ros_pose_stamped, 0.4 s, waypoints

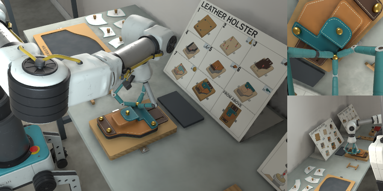R 426 -383 16, -1 4 -100, -17 98 4, 9, tips 0 -11 165, 10 6 167, -10 6 166. Base. Camera 92 -1044 704, 36 67 -64, 88 -47 0
pose: {position: {x: 0.4263, y: -0.3828, z: 0.0163}, orientation: {x: 0.087, y: -0.996, z: -0.020, w: 0.003}}
gripper: {position: 0.0095}
thumb: {thumb_x: 0.0000, thumb_y: -0.0109, thumb_z: 0.1652}
index: {index_x: 0.0095, index_y: 0.0060, index_z: 0.1666}
middle: {middle_x: -0.0097, middle_y: 0.0058, middle_z: 0.1661}
base: {forward: 0.0000, left: 0.0000, turn_left: 0.000}

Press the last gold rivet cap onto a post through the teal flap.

pose: {position: {x: 0.4253, y: -0.3795, z: 0.0166}, orientation: {x: 0.086, y: -0.992, z: -0.095, w: 0.012}}
gripper: {position: 0.0000}
thumb: {thumb_x: 0.0000, thumb_y: -0.0035, thumb_z: 0.1612}
index: {index_x: -0.0010, index_y: 0.0001, index_z: 0.1607}
middle: {middle_x: 0.0000, middle_y: 0.0000, middle_z: 0.1604}
base: {forward: 0.0001, left: -0.0006, turn_left: 0.000}
